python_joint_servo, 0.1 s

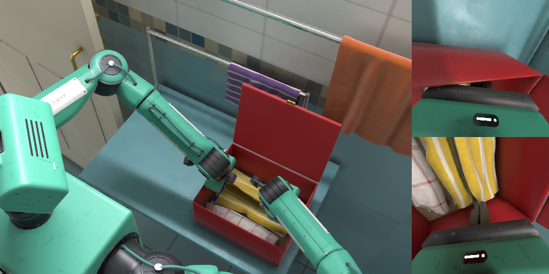R joints 72 62 -100 114 -133 69 -25, 548 -358 73, 34 -17 -92, 94 1 34, 2. L joints 88 -6 -118 87 67 -65 15, 541 -139 73, 34 0 -94, 94 2 34, 2. Torso joints 689. Base. Camera -87 -480 1328, 48 31 -82, 53 -85 -1
right.servo_j([1.251, 1.084, -1.746, 1.982, -2.329, 1.198, -0.428])
right.gripper.move(0.002)
left.servo_j([1.528, -0.102, -2.057, 1.514, 1.163, -1.137, 0.257])
left.gripper.move(0.002)
torso.move(0.689)
base.move(0.000, 0.000, 0.000)

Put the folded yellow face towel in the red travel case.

right.servo_j([1.225, 1.081, -1.761, 2.006, -2.382, 1.232, -0.384])
right.gripper.move(0.000)
left.servo_j([1.509, -0.108, -2.070, 1.539, 1.131, -1.142, 0.302])
left.gripper.move(0.000)
